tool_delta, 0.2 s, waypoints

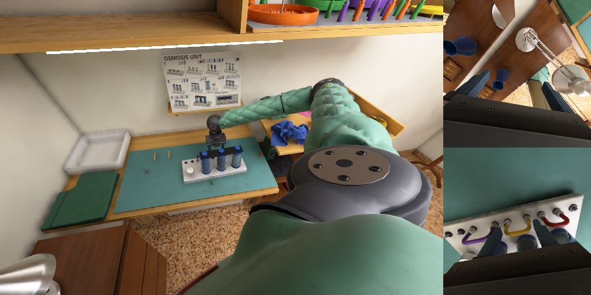R -28 750 673, 2 100 -9, 97 0 24, 66. L -642 326 -115, 0 100 0, 73 0 68, 110. Base. Head -43 46. Camera 840, 0 73 69, 100 0 0

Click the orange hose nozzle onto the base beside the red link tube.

R495508460500500500500 L499500500 B500500500 E501500
